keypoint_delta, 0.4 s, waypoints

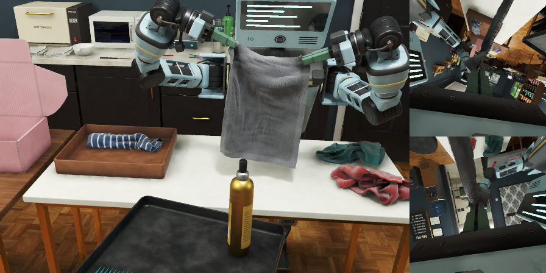R 80 247 1146, 91 42 -8, 9 1 100, 4. L 290 286 1114, -89 40 24, -18 19 -96, 3. Base. Camera 1477, 0 43 90, 100 -1 0

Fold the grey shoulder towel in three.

R497522499498499492500499501 L507491514499503464496510474 B500500500
